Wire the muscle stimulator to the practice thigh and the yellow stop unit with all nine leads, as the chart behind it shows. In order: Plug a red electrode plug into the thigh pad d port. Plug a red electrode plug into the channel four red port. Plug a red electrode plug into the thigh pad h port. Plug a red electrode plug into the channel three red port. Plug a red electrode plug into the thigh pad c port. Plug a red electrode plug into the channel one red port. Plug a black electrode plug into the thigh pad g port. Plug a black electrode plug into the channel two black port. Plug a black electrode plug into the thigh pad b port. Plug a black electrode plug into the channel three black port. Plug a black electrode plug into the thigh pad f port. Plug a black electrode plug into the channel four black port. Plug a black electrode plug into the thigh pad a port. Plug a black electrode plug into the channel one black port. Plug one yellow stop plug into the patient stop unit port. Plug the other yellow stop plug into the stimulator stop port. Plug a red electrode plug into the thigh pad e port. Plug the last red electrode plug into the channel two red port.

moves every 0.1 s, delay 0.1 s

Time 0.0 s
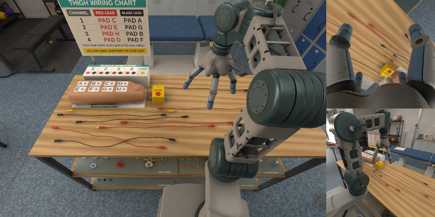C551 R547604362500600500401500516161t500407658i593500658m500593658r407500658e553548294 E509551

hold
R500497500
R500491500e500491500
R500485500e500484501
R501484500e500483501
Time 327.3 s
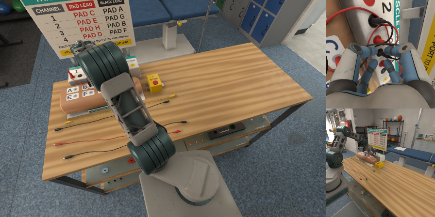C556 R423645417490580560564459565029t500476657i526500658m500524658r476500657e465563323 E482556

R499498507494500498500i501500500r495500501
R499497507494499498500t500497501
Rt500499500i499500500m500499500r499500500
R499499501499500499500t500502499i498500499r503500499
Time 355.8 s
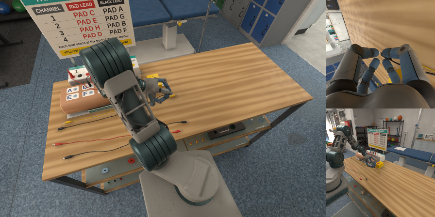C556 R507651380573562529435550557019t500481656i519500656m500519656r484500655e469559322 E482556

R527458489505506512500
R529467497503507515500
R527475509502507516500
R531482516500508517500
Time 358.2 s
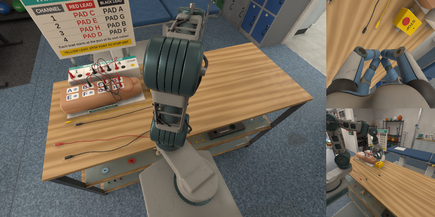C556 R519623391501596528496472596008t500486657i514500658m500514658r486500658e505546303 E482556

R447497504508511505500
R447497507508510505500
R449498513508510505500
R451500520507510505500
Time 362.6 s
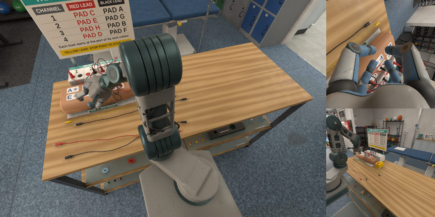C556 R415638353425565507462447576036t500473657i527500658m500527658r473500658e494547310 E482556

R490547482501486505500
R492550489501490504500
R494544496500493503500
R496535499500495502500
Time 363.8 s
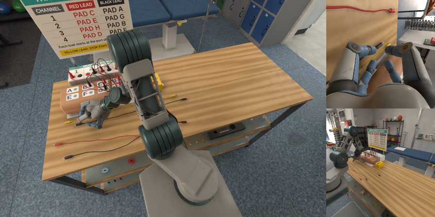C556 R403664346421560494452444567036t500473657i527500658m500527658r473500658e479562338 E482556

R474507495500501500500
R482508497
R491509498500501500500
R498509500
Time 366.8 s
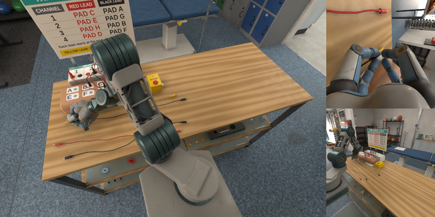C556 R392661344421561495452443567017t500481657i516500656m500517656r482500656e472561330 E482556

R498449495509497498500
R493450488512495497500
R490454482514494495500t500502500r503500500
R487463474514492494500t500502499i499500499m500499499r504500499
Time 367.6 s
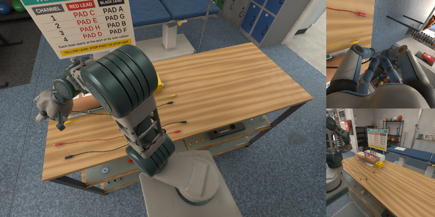C556 R385628329429570504435432534015t500481657i514500655m500515655r482500657e483547294 E482556

R485497470513490492500
R489498478513490492500m500499500r504500498
R493497486513490492500r505500498
R497497494513490492500m500501500r504500498
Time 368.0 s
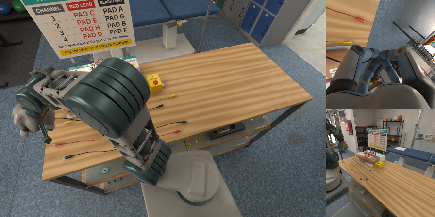C556 R379627317437578509423437510013t500482657i513500655m500514655r483500656e481547286 E482556

R501497502513490492500i500500499m500500499r505500498
R504496508514490493500
R507496513514490493500
R510496518514490493500
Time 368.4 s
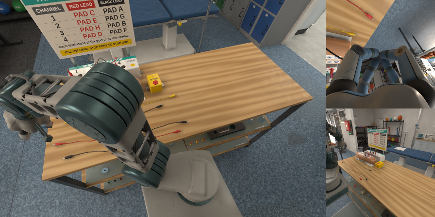C556 R380625318445582517416448483013t500482657i512500654m500514654r483500656e479547283 E482556

R512496524514490492500
R514496528514490492500
R515496531514491493500
R517495535514491493500
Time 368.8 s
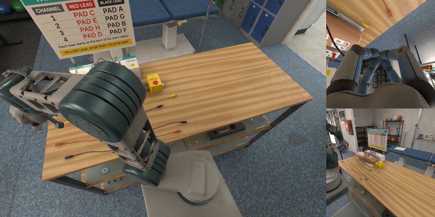C556 R384624327451584525415461463013t500482657i513500654m500514654r483500656e480547284 E482556

R519495537514491492500
R520496539514491491500
R520497539513491491500e501500506
R520498539513491491500
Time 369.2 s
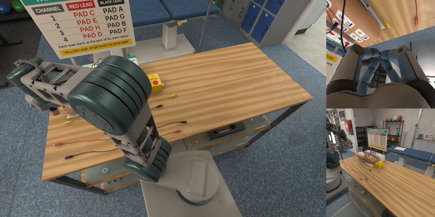C556 R392622343456583535419481445013t500482657i513500654m500514654r483500656e482547288 E482556

R519499538513491491500
R519502537513491490500
R518504535513491490500
R516508533512491490500
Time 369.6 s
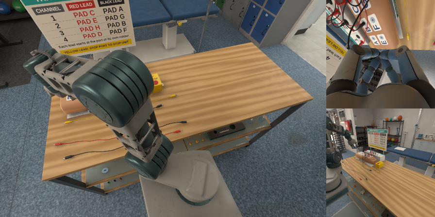C556 R401622360462581545426503433013t500482657i513500654m500514654r483500656e482547291 E482556

R515513530511491489500
R511522523510492489500
R507527514508493490500
R503526506505495492500
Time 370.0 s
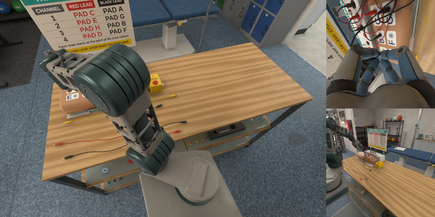C556 R407628373468578553438526426013t500482657i513500654m500514654r483500656e479548297 E482556

R501520501502497495500
R500511499t500502499i502500501m500502501r502500499
hold
hold
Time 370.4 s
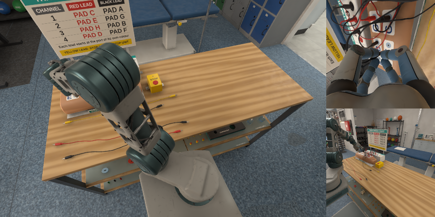C556 R408636374472578555445534424014t500482657i513500654m500514654r483500656e475550300 E482556

Rm500501501
hold
hold
R501505500501500500500
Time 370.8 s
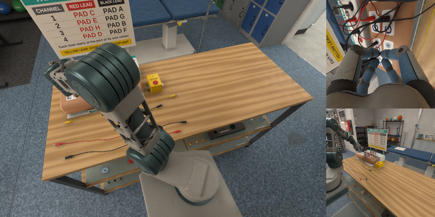C556 R408636374472578555445534424015t500482657i514500655m500516655r482500657e475550300 E482556

R501511499503500499500
R501515499504500499500
R502515499
R502513499502501500500
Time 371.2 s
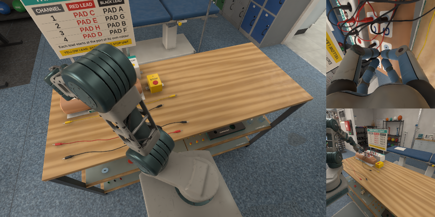C556 R409640374473577558445537425015t500482657i514500655m500516655r482500657e473550300 E482556

R501509500
R500505500
hold
R501500501
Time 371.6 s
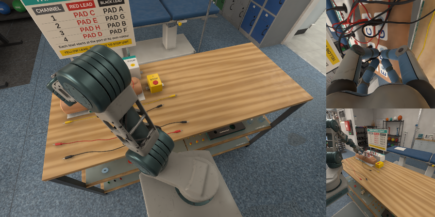C556 R409644374473576559445538426015t500482657i514500655m500516655r482500657e471551300 E482556

hold
hold
hold
hold
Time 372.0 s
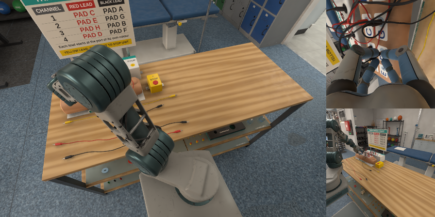C556 R409645374473576559445538426015t500482657i514500655m500516655r482500657e471551300 E482556

R499500500499499499500
R499501501i499500500m500499499r504500498
R499502501t500503499m500498499r505500498
R498502501i498500499
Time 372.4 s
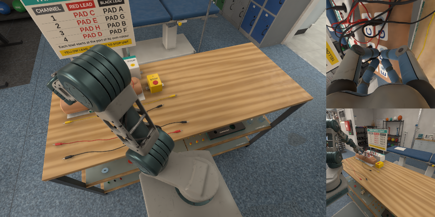C556 R409645374473577559445538425015t500482657i514500655m500516655r482500657e470551301 E482556

R498502501
R499502501m500499500
R499501501
R500501500
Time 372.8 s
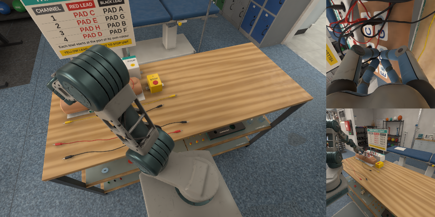C556 R408646374473577558446538425013t500482657i513500654m500514655r483500656e469552302 E482556

R500501500
hold
hold
R502501501
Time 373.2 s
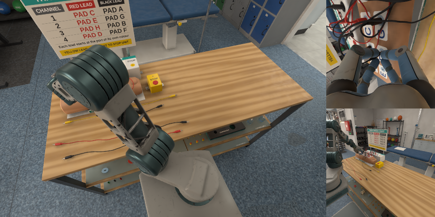C556 R408646375473577559445538425013t500482657i513500654m500514655r483500656e469552302 E482556

R503502501
R503502501
R501502500
R498502499t500504498i498500499m500498499r507500497
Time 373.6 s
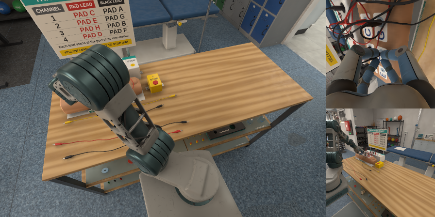C556 R409646375473576559445538425013t500482657i513500654m500514655r483500656e469552302 E482556

R496502498t500505497i497500498m500496498r508500496
Rt500506497i495500498m500495497r509500495
Rt500507497i495500498m500495497r510500495
Ri494500497m500494497r512500494
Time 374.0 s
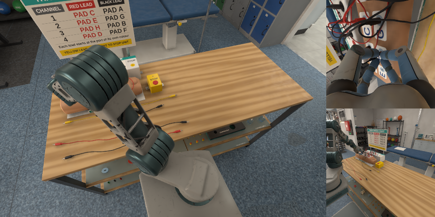C556 R408647374473576559445538425011t500482656i511500653m500512654r484500656e469552302 E482556

Rt500508497i494500497m500494497
hold
R501501501m500494497
R503501502r512500494
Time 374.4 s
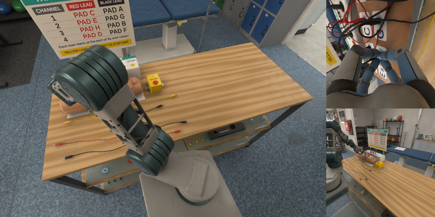C556 R408647374473576559445538425009t500483656i510500653m500511653r484500656e469552302 E482556

R503501502
hold
R498501499
R496502498
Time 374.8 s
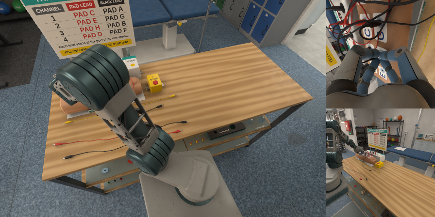C556 R409647375473576559445538425009t500483656i510500653m500511653r484500656e469552302 E482556

hold
hold
R500501501
R501501501
